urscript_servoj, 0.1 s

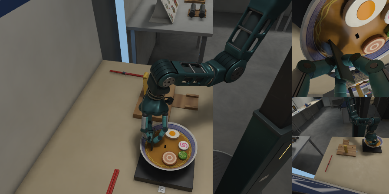R joints -91 16 95 -13 -101 -80, 35 442 126, -44 28 -85, -88 7 48, 0, tips 0 -7 151, 9 5 153, -6 3 151. Torso joints 829. Base. Camera -349 635 729, 66 -30 -69, -43 -90 -2
servoj([-1.5827, 0.2759, 1.6648, -0.2319, -1.7697, -1.4032])
rq_move(255)
set_thumb([0.000, -0.007, 0.151])
set_index([0.009, 0.005, 0.153])
set_middle([-0.006, 0.003, 0.151])
set_torso([0.829])
set_base([0.000, 0.000, 0.0000])

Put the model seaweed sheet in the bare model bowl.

servoj([-1.5827, 0.2750, 1.6640, -0.2318, -1.7671, -1.4020])
rq_move(253)
set_thumb([0.000, 0.002, 0.145])
set_index([-0.007, -0.004, 0.142])
set_middle([0.007, -0.004, 0.142])
set_base([0.000, 0.000, -0.0003])
